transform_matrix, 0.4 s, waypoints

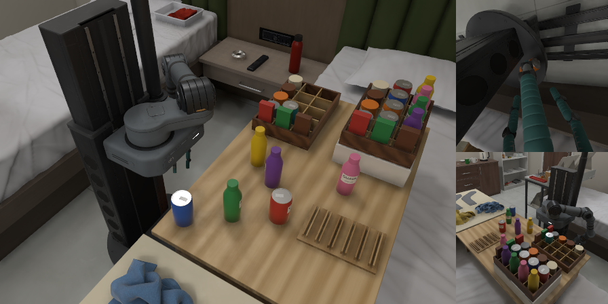R -59 227 416, 28 -45 -85, -44 73 -53, 90. Base. Camera 719 -603 1562, -38 62 -69, 85 53 0
matrix: -0.855 -0.438 0.279 -0.059 -0.519 0.726 -0.451 0.227 -0.006 -0.530 -0.848 0.416; gripper: 0.090
base: 0.000 0.000 0.000

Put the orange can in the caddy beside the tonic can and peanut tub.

matrix: -0.855 -0.438 0.279 -0.059 -0.519 0.727 -0.450 0.227 -0.006 -0.529 -0.849 0.386
